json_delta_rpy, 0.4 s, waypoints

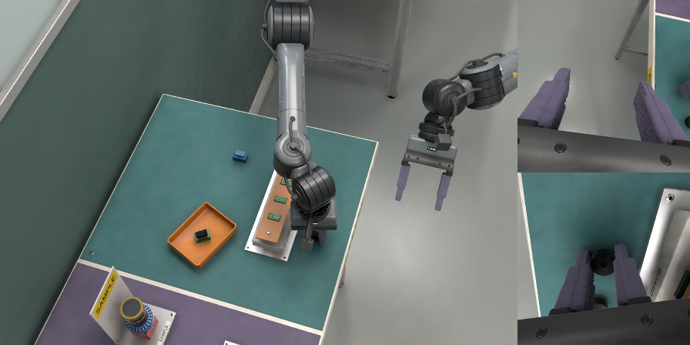R 634 -139 16, 0 0 -100, 13 -99 0, 24. L 592 70 150, 74 -13 -66, -17 -99 0, 68. Base. Camera 1259 -64 1302, -51 -15 -85, -15 98 -8

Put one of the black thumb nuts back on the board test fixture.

{"right": {"position": {"x": 0.1, "y": 0.1, "z": 5.2}, "grip": 0.14}, "left": {"position": {"x": -0.1, "y": -0.2, "z": -0.1}}, "base": {"forward": 0.0, "left": -0.1, "turn_left": 0.0}}
